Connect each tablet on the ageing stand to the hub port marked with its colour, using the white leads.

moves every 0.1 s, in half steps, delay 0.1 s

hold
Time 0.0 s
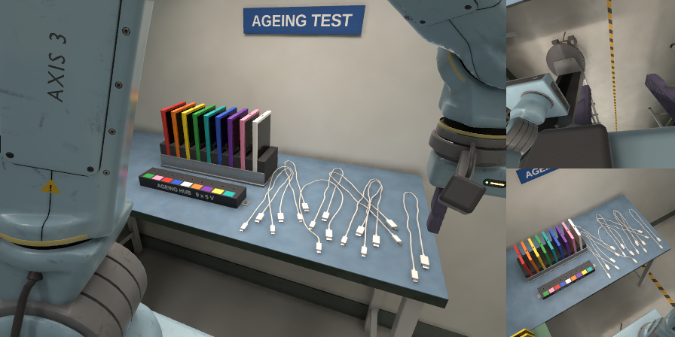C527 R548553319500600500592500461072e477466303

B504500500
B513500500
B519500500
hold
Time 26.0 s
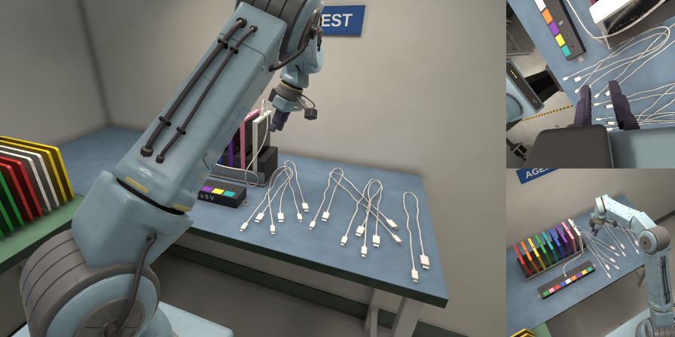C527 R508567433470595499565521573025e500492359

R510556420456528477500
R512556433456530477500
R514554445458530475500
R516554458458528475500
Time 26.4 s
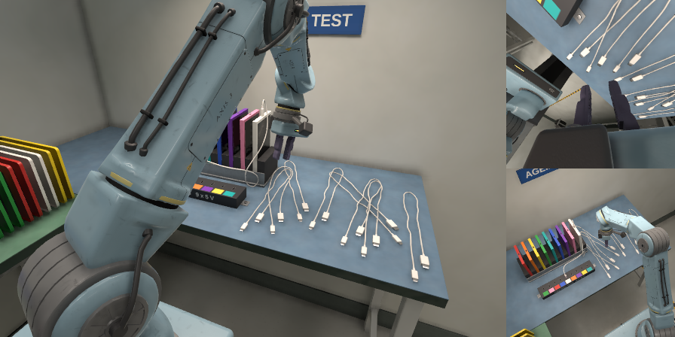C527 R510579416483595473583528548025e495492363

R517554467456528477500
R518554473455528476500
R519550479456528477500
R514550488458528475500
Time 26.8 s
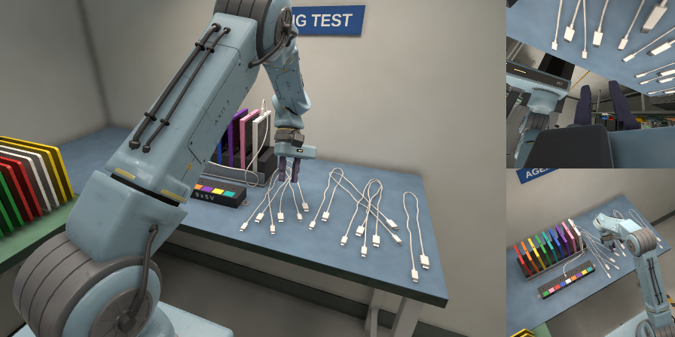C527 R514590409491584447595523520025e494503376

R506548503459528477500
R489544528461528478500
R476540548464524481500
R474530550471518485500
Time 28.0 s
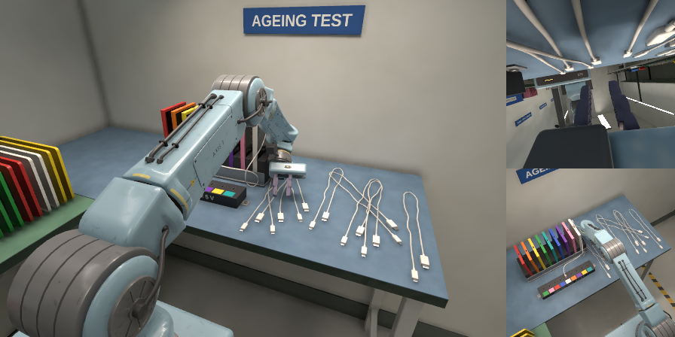C527 R510605418488557419599500486024e487533396

R498520469503496500500
R497526465504494498500
R498532466504494498500
R500534473
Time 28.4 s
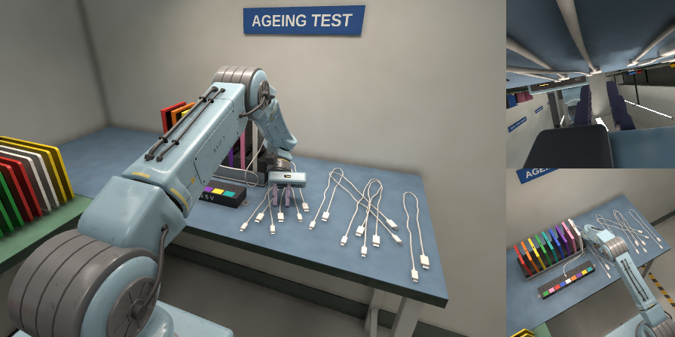C527 R509610411492560420599500489022e488528394

R499528486501498501500
R500518497
R500508500
hold
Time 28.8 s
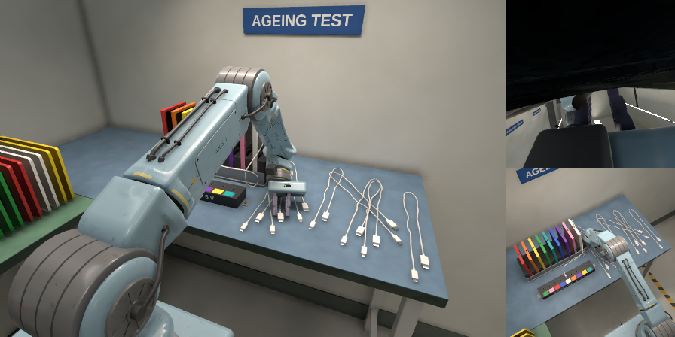C527 R509614409492560420599500490022e489529394

R500504500500500500490
R500504500500500500490
R500504500500500500490
R500504500500500500484
hold
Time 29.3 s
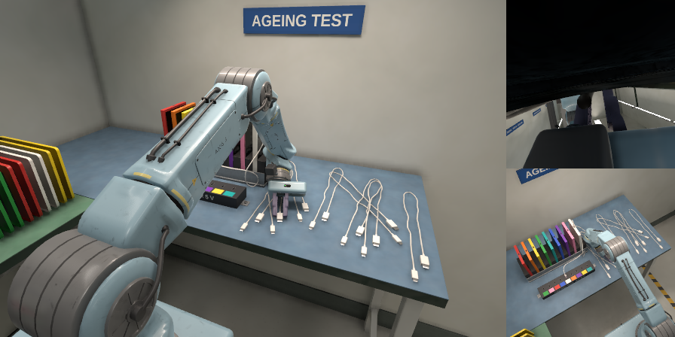C527 R509614409492560420599500490015e489529394

hold
hold
hold
R498476496
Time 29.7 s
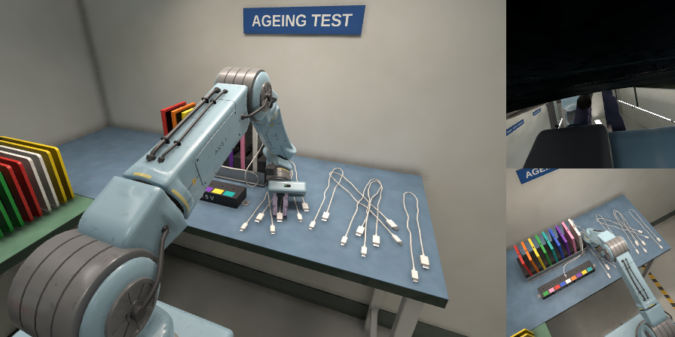C527 R509614409492560420599500490015e489530394

R494446492504498501500
R479416487515490508500
R462410485525482514500
R451424486534476519500
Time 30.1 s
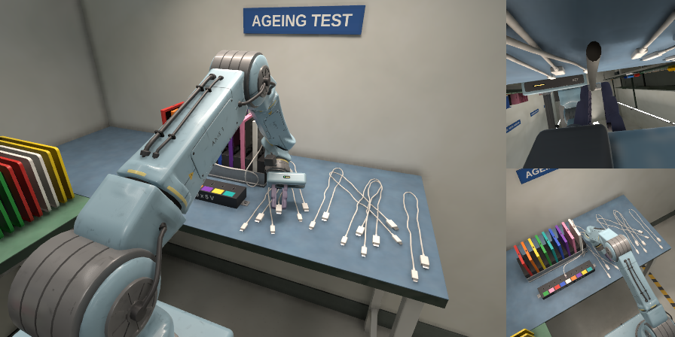C527 R506602407493565425600505495015e486511386

R450448490538474523500
R449460494540474525500
R446460494541472526500
R445460496542472525500
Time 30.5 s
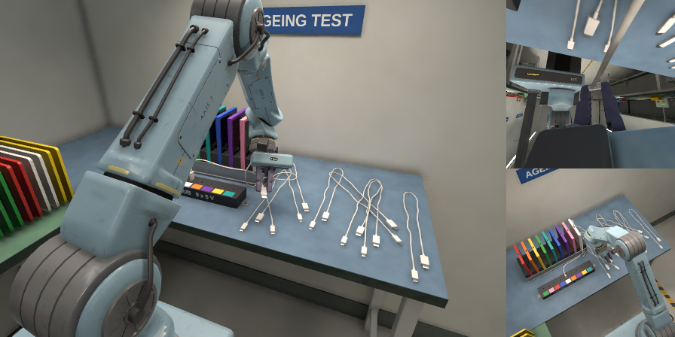C527 R495590405494583445596520518015e483492371

R443462497542472525500
R438464503542472525500
R434470514540472525500e498460439
R428474524540472525500
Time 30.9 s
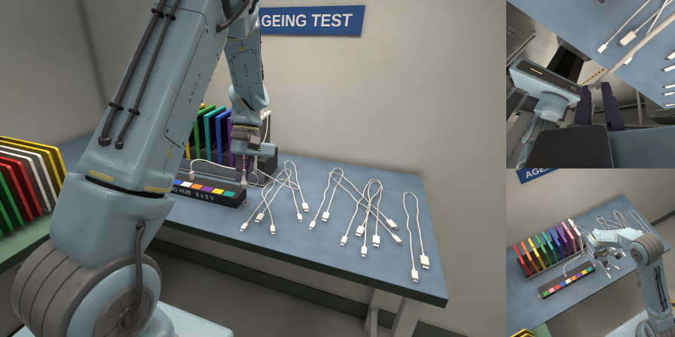C527 R482582405486595471585526546015e481481356

R423482535540472525500
R412490550541472526500
R404498565541474526500
R401510580538476523500
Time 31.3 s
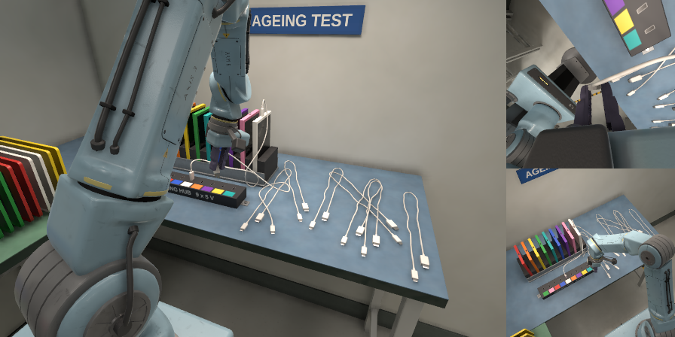C527 R464579414473596495568523570014e482479353

R397518591535476521500
R399526598532478518500
R402530597529480518500
R405530597527482518500
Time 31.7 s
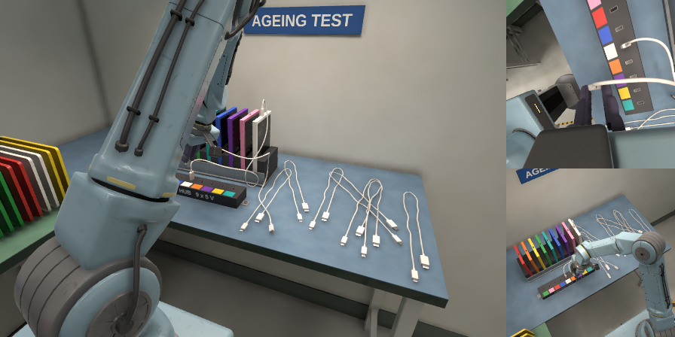C527 R443582433458590512551512585014e485489366

R408534597528484517500
R421550588523486513500
R443562570515490511500
R466560547
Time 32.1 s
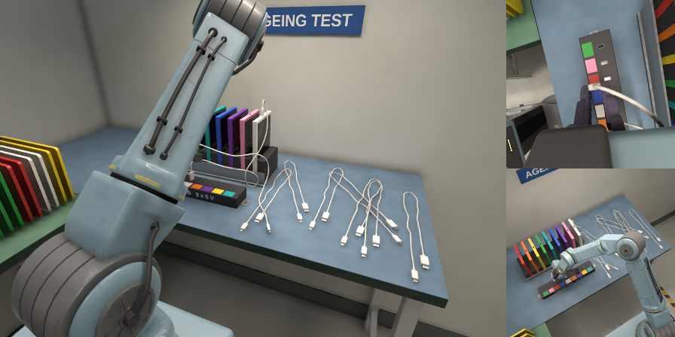C527 R425591451446582522540501592014e485506383

R486546525
R496526510501500499500
hold
R500502500500500500500
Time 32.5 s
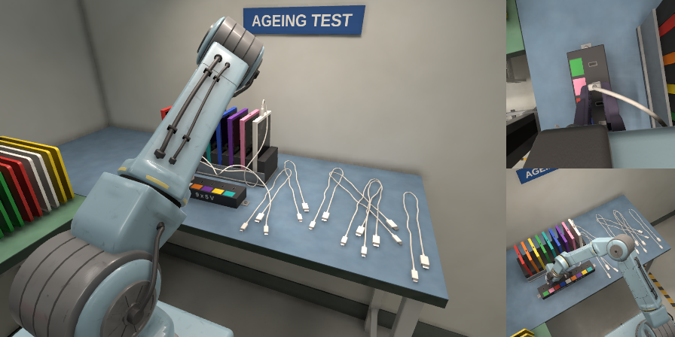C527 R421598457445580523539500592014e484511387

hold
hold
hold
R499508499
R498514496
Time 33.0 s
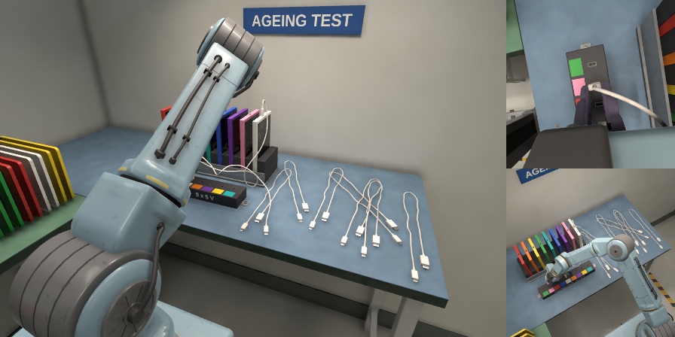C527 R421599457445580523539500592014e484511387

R500516497
R500512500
R499510501
R500510500
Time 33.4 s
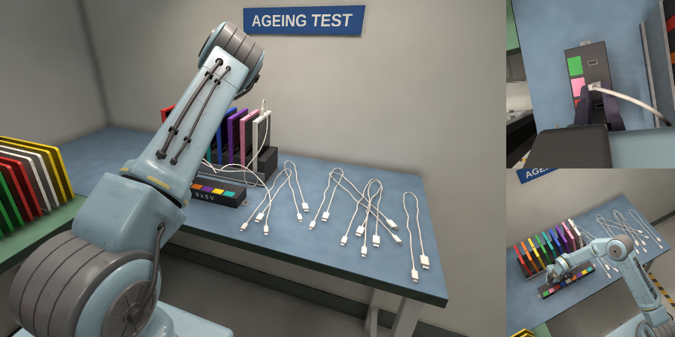C527 R421602456445580523539500592014e484513388

R500512500
R500514500
R500514500
hold
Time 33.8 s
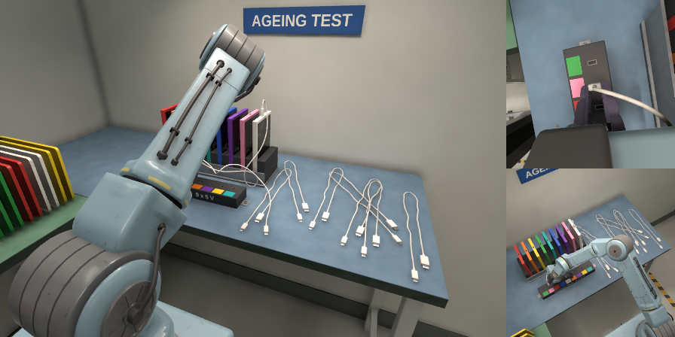C527 R421602456445580524539500592014e485514388

hold
R500516500
R500522500
R500526500
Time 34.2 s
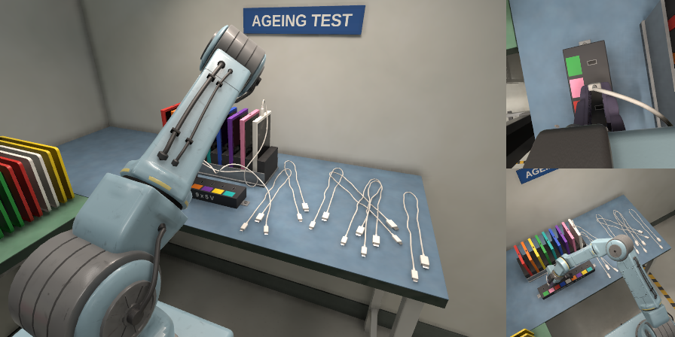C527 R421603456444580524539499592014e485514389

R500528500
R499522499
hold
hold
R500514500
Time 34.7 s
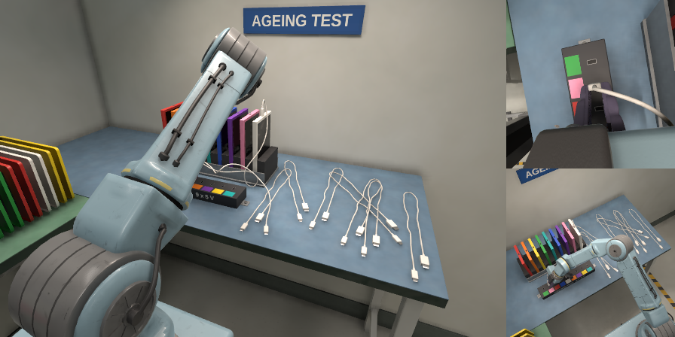C527 R421604456444579524539499592014e485515389

R500506500
R500502500
R500500500499500499510
R500498500500500500508
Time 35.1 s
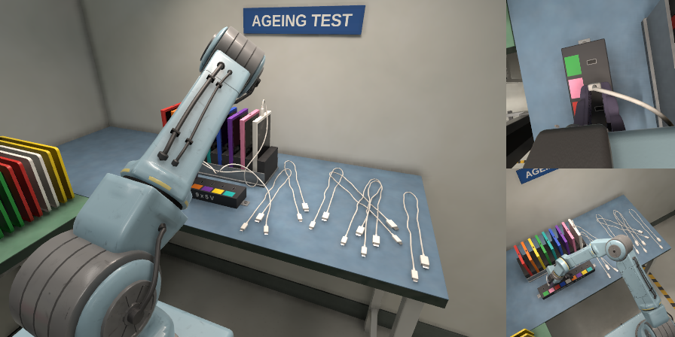C527 R421604456445580523539500592015e485514389

hold
hold
R504496498
R516474491
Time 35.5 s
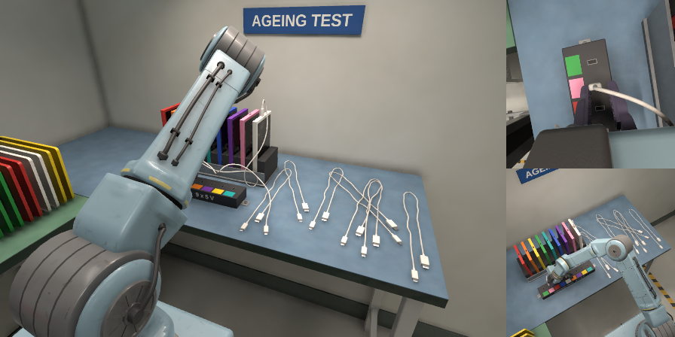C527 R421603456445580523539500592023e485514389

R530448479
R538424451497502500500
R544418424494504497497
R560442403482510490500
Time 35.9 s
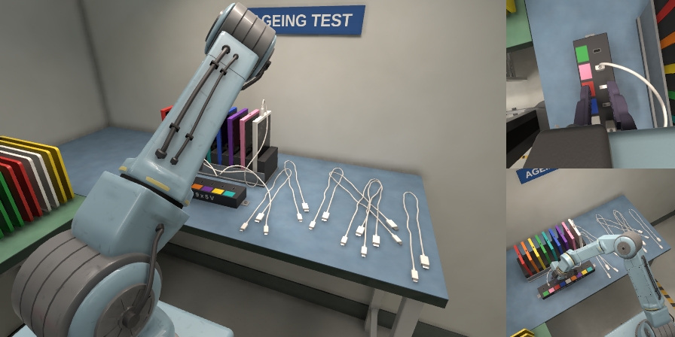C527 R429589446446581523540501591021e490501376

R578474392469518483500
R589498392461526481500
R593508393458528478500
R595512397455528476500
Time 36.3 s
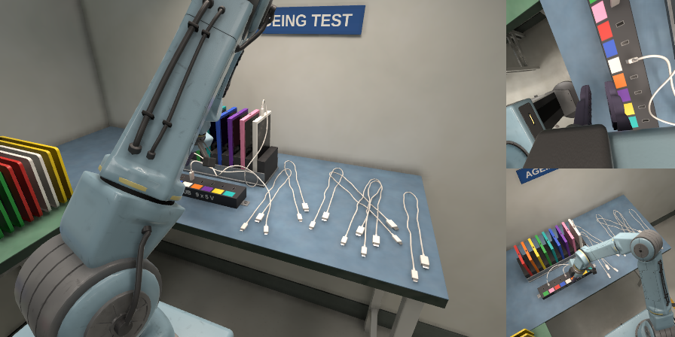C527 R447587423461592509557517581020e486486361

R594512404455528476500
R594514413455528476500
R592516424455528476500
R587518439456530474500
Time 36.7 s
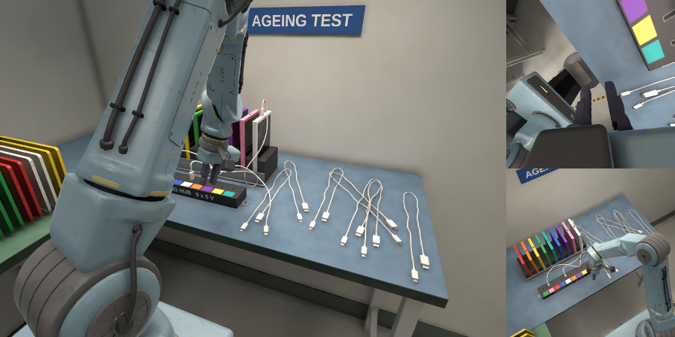C527 R467589405476596485576528559020e482481357

R586518449455530473500
R584518460453528474500
R582520471455528476500
R581522479456530474500
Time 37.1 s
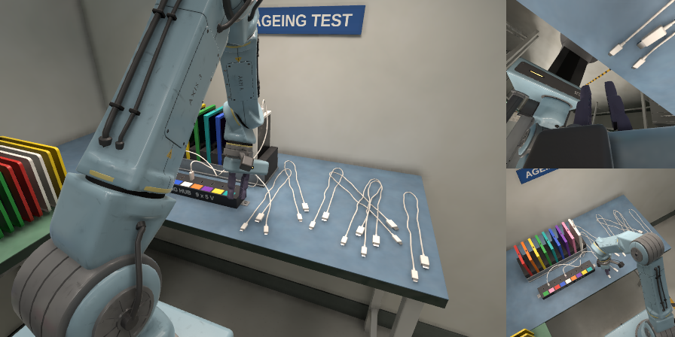C527 R485593396487590458591527531020e483486364

R580522483456530474500
R573524493455528476500
R563526508455528476500
R542530535458526475500
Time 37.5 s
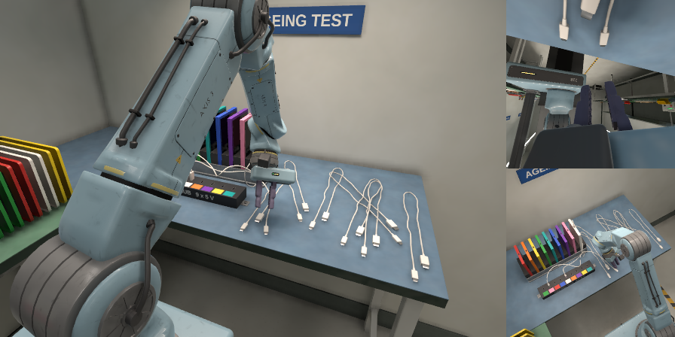C527 R501598394490574434599515503020e486500377

R524532557462524479500
R512530559469520483500
R505524548477514487500
R500514527
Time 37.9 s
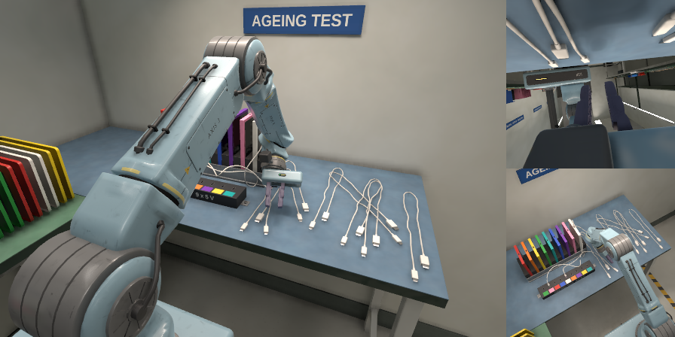C527 R504603406488558420599501486020e486519391

R499506510497502497500
hold
hold
R495506488503498500500
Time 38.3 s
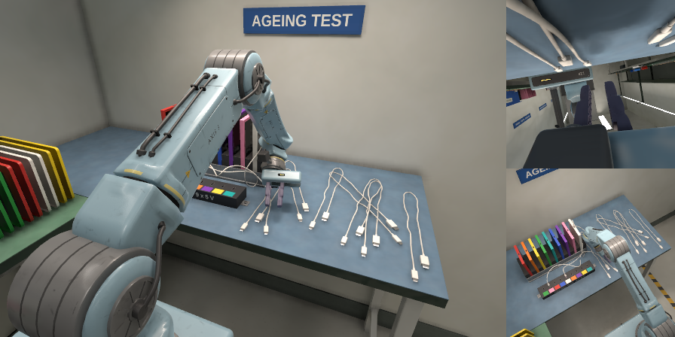C527 R504604407488557419599500485020e485521392

R490514475506494500500
R487520464508492500500
R485524460511490499500
R485530463511490499500
